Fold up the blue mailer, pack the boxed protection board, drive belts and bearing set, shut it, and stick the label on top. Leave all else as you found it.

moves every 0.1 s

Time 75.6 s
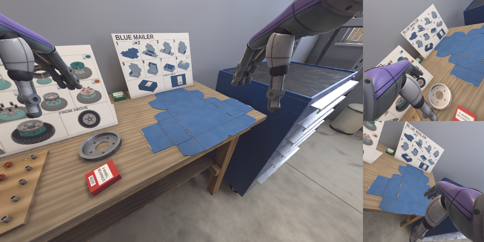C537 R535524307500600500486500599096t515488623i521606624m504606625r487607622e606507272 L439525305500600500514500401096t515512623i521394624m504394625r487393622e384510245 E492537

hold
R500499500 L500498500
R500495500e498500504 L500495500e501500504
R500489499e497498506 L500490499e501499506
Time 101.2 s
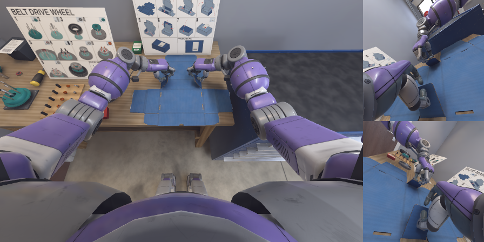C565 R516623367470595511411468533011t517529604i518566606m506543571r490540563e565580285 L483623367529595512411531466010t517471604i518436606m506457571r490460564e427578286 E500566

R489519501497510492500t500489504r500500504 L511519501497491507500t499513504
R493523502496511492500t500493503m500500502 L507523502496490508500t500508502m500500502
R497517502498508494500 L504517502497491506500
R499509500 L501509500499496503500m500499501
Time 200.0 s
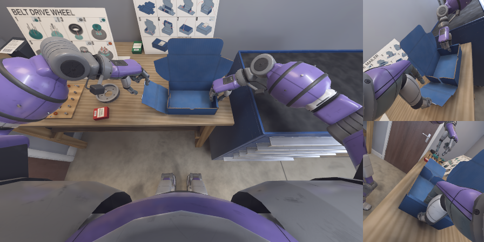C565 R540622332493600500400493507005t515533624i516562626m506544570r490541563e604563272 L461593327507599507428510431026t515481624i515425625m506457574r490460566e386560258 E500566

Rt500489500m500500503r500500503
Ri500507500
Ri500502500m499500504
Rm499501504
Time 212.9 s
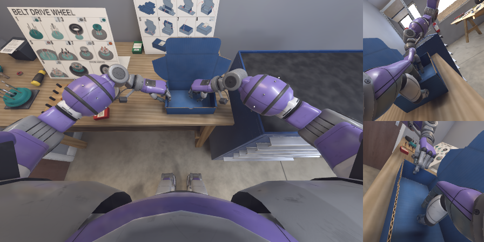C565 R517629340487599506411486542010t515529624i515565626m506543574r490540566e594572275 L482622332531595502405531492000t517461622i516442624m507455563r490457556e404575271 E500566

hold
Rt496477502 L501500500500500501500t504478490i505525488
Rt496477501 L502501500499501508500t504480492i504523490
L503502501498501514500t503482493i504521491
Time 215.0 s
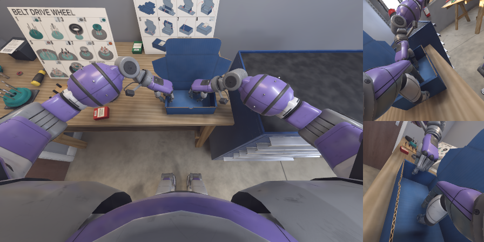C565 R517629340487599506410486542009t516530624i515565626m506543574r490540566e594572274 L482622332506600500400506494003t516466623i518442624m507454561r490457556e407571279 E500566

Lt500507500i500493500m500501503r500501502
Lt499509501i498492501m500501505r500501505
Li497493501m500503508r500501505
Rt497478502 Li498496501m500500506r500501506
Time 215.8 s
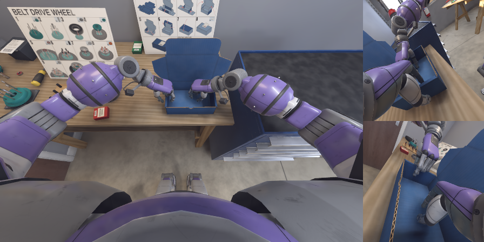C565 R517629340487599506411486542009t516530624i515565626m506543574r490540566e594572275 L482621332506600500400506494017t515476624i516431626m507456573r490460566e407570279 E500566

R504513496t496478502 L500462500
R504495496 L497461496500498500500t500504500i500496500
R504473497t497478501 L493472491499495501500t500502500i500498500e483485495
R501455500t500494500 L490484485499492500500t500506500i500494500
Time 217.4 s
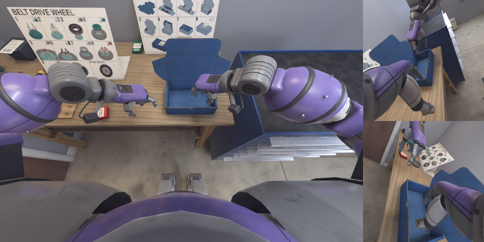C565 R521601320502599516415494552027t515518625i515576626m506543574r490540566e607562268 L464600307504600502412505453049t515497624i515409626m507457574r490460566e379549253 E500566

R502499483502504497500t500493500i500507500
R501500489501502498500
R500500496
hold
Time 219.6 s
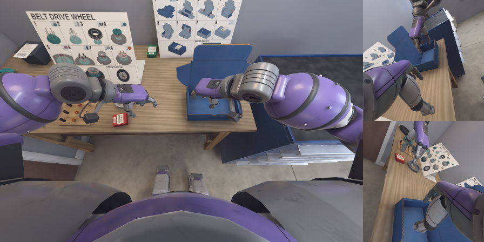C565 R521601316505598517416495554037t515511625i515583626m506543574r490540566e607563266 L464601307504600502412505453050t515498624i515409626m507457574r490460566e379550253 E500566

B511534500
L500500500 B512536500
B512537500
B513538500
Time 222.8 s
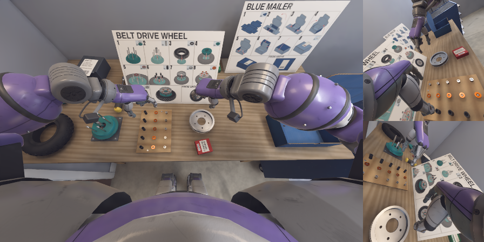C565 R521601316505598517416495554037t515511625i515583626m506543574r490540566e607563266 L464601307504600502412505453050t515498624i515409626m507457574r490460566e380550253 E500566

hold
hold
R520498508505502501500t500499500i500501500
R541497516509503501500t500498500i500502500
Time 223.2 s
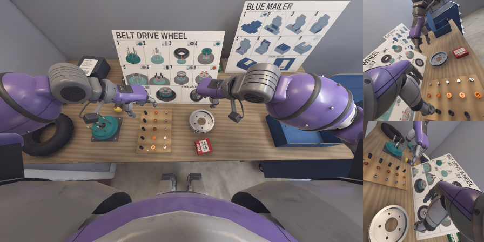C565 R524601317505598520417493555038t515511625i515583626m506543574r490540566e610561264 L464601307505600502412505453050t515498624i515409626m507457574r490460566e380550253 E500566

R548496518511504501500
R548496520511504502500t500498500
R545498522511503502500i500501500
R543500526511504500500t500498500i500502500
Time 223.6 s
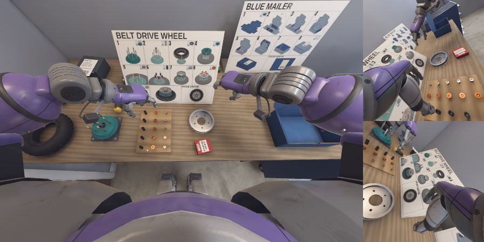C565 R545599327504594535420482557041t515508625i515585626m506543574r490540566e620547251 L464601307505600502412505453050t515498624i515409626m507457574r490460566e380550253 E500566

R539502531508505495500
R534504536504505490500t500498500i500502500
R529507541501505487500
R525509542501505486500t500497500i500502500
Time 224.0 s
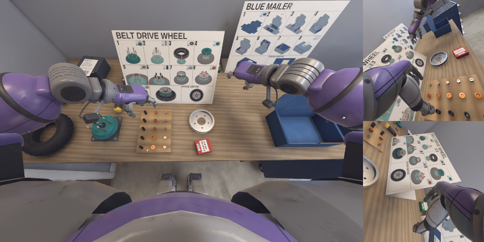C565 R561601342518589541422487562044t515506625i515587626m506543574r490540566e620548253 L464601307504600502412505453050t515498624i515409626m507457574r490460566e380550253 E500566

R519509545501504486500i500502500
R511509546501503486500i500502500
R502510544502497486500
R494509541503490487500t500499500i500502500
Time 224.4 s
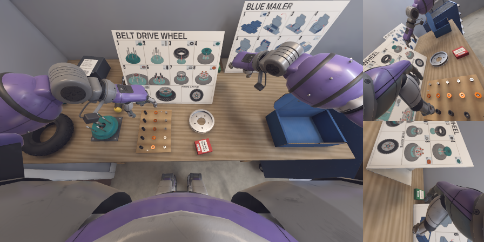C565 R567605362537583542422502563047t515504625i515589626m506543574r490540566e611556267 L464601307504600502412505453050t515498624i515409626m507457574r490460566e380550253 E500566

R487509539503487488500e477505533
R481509539503487489500t500498500
R478510539503486488500
R479509536503487489500
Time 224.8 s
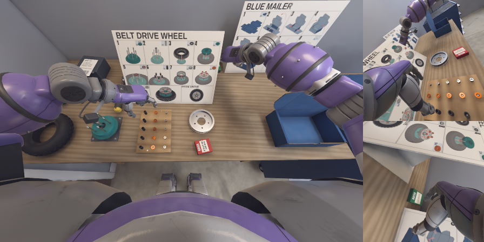C565 R561609380541574553413515546049t515503625i515591626m506543574r490540566e599558282 L464601307504600502412505453050t515498624i515409626m507457574r490460566e380550253 E500566

R487505522502492494500
R494501507501497498500
hold
R500500499
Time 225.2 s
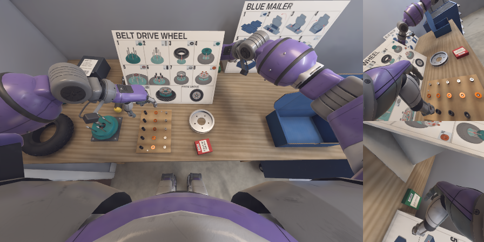C565 R557610386541571557411519541050t515502625i515591626m506543574r490540566e595558286 L464601307504600502412505453050t515498624i515409626m507457574r490460566e380550253 E500566

R499501501500499501500t500497500i500503500
R491507503501496504500
R484512505502492507500t500496500i500504500
R481515505502490509500t500497500i500503500
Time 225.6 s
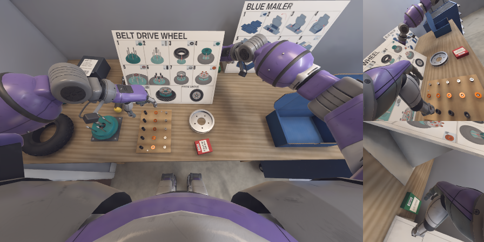C565 R553613387533572561407514535055t515499625i515594626m506543574r490540566e593559287 L464601307504600502412505453050t515498624i515409626m507457574r490460566e380550253 E500566

R483515507502490509500t500497500i500503500
R487516510502493506500
R492515514501497503500i500502500
R495515515i500501500
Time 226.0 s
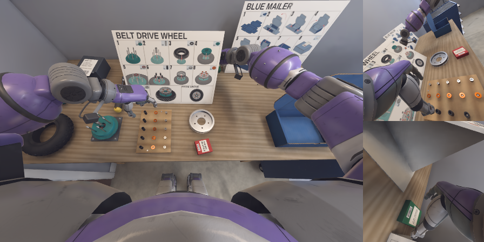C565 R547620392520573565403504526059t515496625i515598626m506543574r490540566e587561290 L464601307504600502412505453050t515498624i515409626m507457574r490460566e380550253 E500566

R498514516
R499515513
R500515509
R501514507
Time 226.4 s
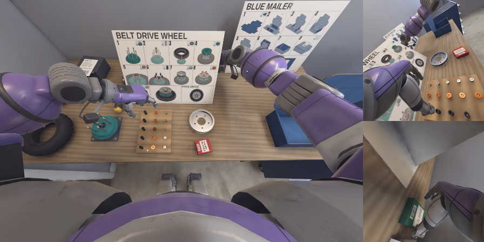C565 R547626397520573565403504525060t515496625i515598626m506543574r490540566e577564294 L464601307504600502412505453050t515498624i515409626m507457574r490460566e380550253 E500566

R501513506
R501508503
R500503501
hold
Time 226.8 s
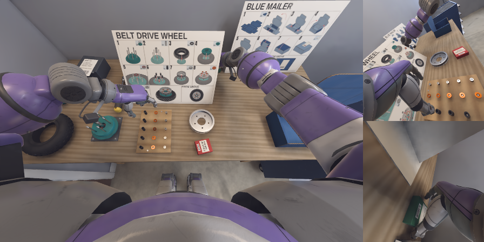C565 R547630399520573565403504525060t515496625i515598626m506543574r490540566e571565296 L464601307504600502412505453050t515498624i515409626m507457574r490460566e380550253 E500566

Rt500499500i500498500
Ri500496500
Rt500499500i500496500
Rt500499500i500496500
Ri500496500
Rt500499500
Ri500497500
Rt500499500i500496500
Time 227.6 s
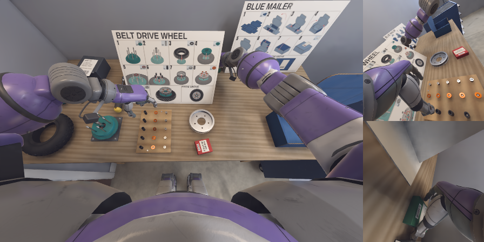C565 R547630399520573565403504525059t515493625i515590626m506543574r490540566e571565296 L464601307504600502412505453050t515498624i515409626m507457574r490460566e380550253 E500566

hold
Rt501499500i500496500
Ri500496500
Rt500499500i500496500
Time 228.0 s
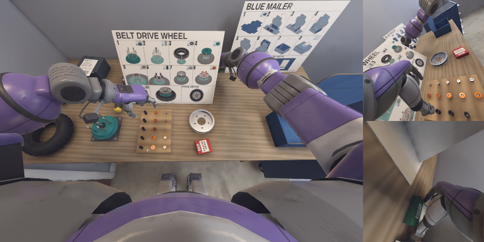C565 R547630399520573565403504525057t515492624i515585626m506543574r490540566e571565296 L464601307504600502412505453050t515498624i515409626m507457574r490460566e380550253 E500566

Ri500496500
Ri500496500
Ri500496500
Ri500495500
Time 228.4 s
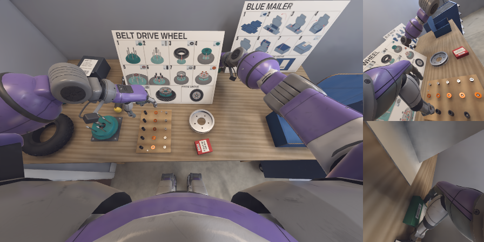C565 R547630399520573565403504525055t515492624i515580626m506543574r490540566e571565296 L464601307504600502412505453050t515498624i515409626m507457574r490460566e380550253 E500566

Ri500495500
Ri500494500
Ri500494500
Ri500494500
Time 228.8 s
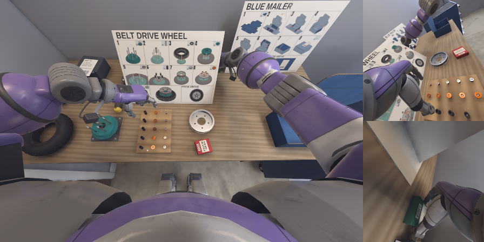C565 R547630399520573565403504525052t515492624i515574626m506543574r490540566e571565296 L464601307504600502412505453050t515498624i515409626m507457574r490460566e380550253 E500566

Ri500494500
Rt500505501i500495499m500500499r500500499
Rt500511502i501491497m500500497r500500497
Rt501517503i502487496
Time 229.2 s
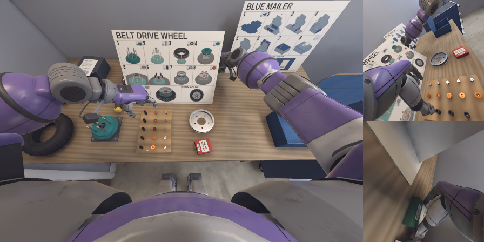C565 R547630399520573565403504525049t515493624i515569626m506543574r490540566e571565296 L464601307504600502412505453050t515498624i515409626m507457574r490460566e380550253 E500566

Ri502487497m500500497r500500497
Rm500500497r500500497
Ri501486497m500500497r500500497
Rm500500497r500500497
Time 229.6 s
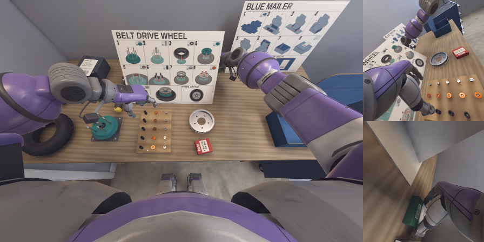C565 R547630399520573565403504525045t515496625i515569625m506543569r490540561e571565296 L464601307504600502412505453050t515498624i515409626m507457574r490460566e380550253 E500566

Rm500500497r500500497
R500499499 L497499502499499500500
R499495491498500501500m500500497r500501498 L482497511496493498500
R497490482496501501500 L465495520494487496500
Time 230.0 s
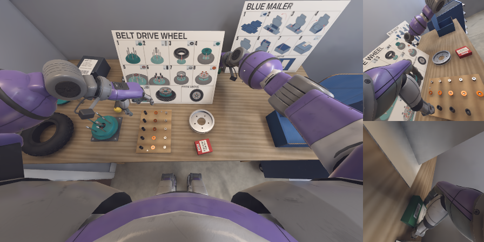C565 R547629397520574564403504525044t515497625i515568625m506544566r490541558e574565295 L461600308505600499414504449050t515498624i515409626m507457574r490460566e379548252 E500566

R497487476496502501500e535488489 L457494524492484495500
R499486473495502502500t499512501i502486496m500501498r500501499e535486488 L456494524492484494500
R507482467494504503500 L457494524492484495500
R515477462494506504500 L458495525492484495500
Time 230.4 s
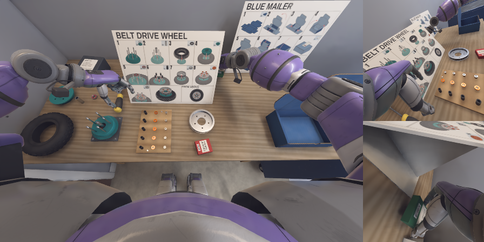C565 R548621382521580557405503530044t515497625i515567625m506544563r490542557e591560288 L440597320516598488431503427050t515498624i515409626m507457574r490460566e376539248 E500566

R523474464496509505500m500501499r499501499 L460495528493484495500
R527474470498512506500 L461499530493484496500t500501500i500499500
R530474476499515508500 L463502535496484497500
R530475481499516508500 L466505539500485498500t500502500i500498500
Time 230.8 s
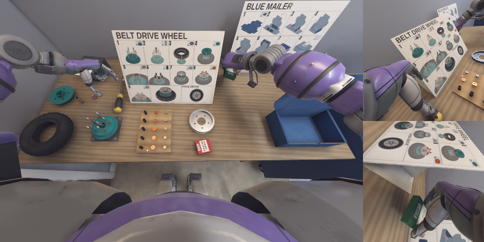C565 R558612371523583551411496546045t515497625i515567625m506545562r489543556e607555275 L425597333525596485449500414051t515498624i515408626m507457574r490460566e376541250 E500566

R525478479499515507500 L469508542501485498500
R518481473498513505500 L472509545502484498500t500502500i500498500
R507487464494506499500 L479511547502484498500
R498491455489499493500 L485514549502483498500i500499500
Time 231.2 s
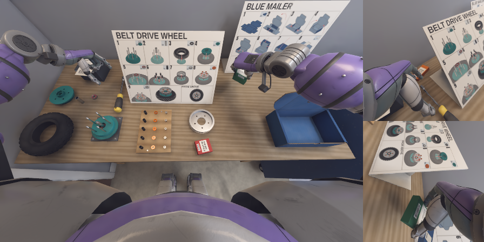C565 R566604358526586543421494560045t515497625i515567625m506545562r489543556e615550264 L414600352532594493470503405054t515500624i515406626m507457574r490460566e382550260 E500566

R491495452487495491500 L494516549502483498500e521516531
R486497451486495491500 L501516549502482497500t500501500i500499500e523514532
R483498450486495491500 L506517551503482496500e528514534
R480498453487494493500 L509519550503482496500t500502500i500499500
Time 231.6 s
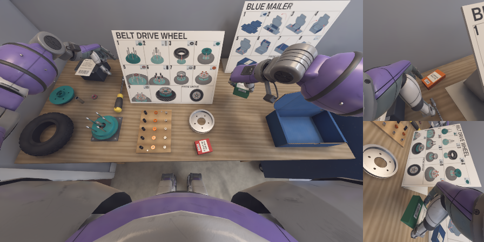C565 R560602333536589527417518553045t515497625i515567625m506545562r489543556e618546260 L413608377540592506500507400056t515501624i515405626m507457574r490460566e393557274 E500566

R475496459489494499500 L510518551503482497500
R472496467492495506500 L510517546502483497500
R468495475496495512500 L507510529502489499500
R464493480498496516500t499512501i502488497
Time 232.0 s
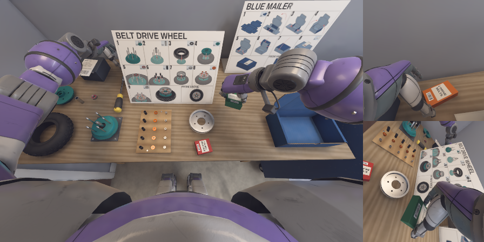C565 R547600320524595522411513545045t515497625i515567625m506545562r489543556e618546259 L417614392541590515519508402057t515503624i515405626m507457574r490460566e407559288 E500566

R462493483499496518500 L500500501501499501500
R462494486499496518500
R478497492499498511500
R492499498 L501501501
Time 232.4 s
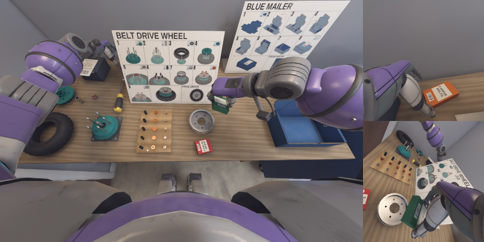C565 R534598315505598521409495541044t514497625i516568625m506545562r489543556e618548259 L417614393541590516520509402057t515503624i515405626m507457574r490460566e408560289 E500566

hold
hold
L503512503499498502500i500499500
L506525505497496503500
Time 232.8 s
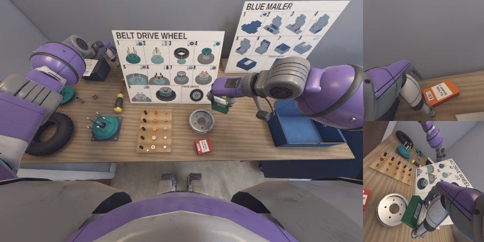C565 R534598315504598521409495541044t514497625i516568625m506545562r489543556e618548259 L418618394539591516521508403058t515503624i515404626m507457574r490460566e409560290 E500566

R501500500 L509529506496495504500
L511526507497495504500t500498500i500501500
L514518506498497504500t500497500i500502500
L516511505499499505500t500492501i500506501m500500498r500500498
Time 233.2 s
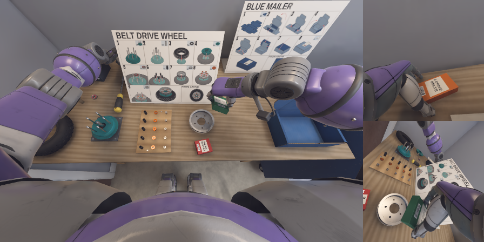C565 R534598315504598521409495541044t514497625i516568625m506545562r489543556e618548258 L422627396534593514526505404055t515501624i515405626m507457574r490460566e419561295 E500566

L517507506499499505500t500497500i500503500m500499500r500500501
L517507505499500504500t500498500i500501500r500500501
Rt501511502 L510503503t500494500i500505500m500500499r500500499
L503501501t500501500i500500499m500500501r501500500
